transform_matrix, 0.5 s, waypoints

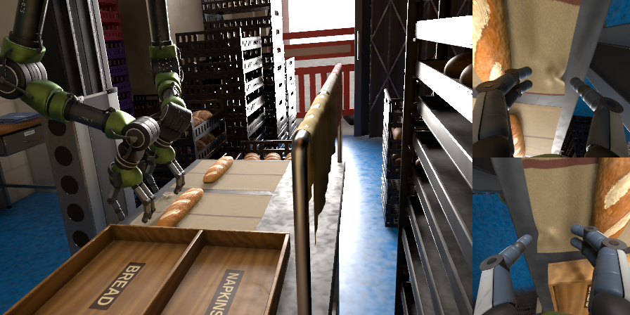R 142 -208 34, 5 0 -100, 100 0 5, 60, tips 0 -39 146, 12 38 147, -12 38 147. L 143 -8 33, 4 0 -100, -100 0 -4, 60, tips 0 39 145, 12 -38 147, -12 -38 147. Base. Camera 717 -1063 470, -29 91 -29, 96 28 -8
right matrix: 0.000 0.999 0.045 0.142 1.000 0.000 -0.001 -0.208 -0.001 0.045 -0.999 0.034; gripper: 0.060; thumb: 0.000 -0.039 0.146; index: 0.012 0.038 0.147; middle: -0.012 0.038 0.147
left matrix: -0.002 -0.999 0.037 0.143 -1.000 0.001 -0.005 -0.008 0.005 -0.037 -0.999 0.033; gripper: 0.060; thumb: 0.000 0.039 0.145; index: 0.012 -0.038 0.147; middle: -0.012 -0.038 0.147
base: 0.000 0.000 0.000

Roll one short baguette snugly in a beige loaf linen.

right matrix: -0.001 1.000 0.024 0.140 1.000 0.001 0.000 -0.208 0.000 0.024 -1.000 0.026; index: 0.012 0.038 0.146
left matrix: -0.001 -1.000 0.019 0.141 -1.000 0.001 -0.001 -0.009 0.001 -0.019 -1.000 0.026; thumb: 0.000 0.039 0.146
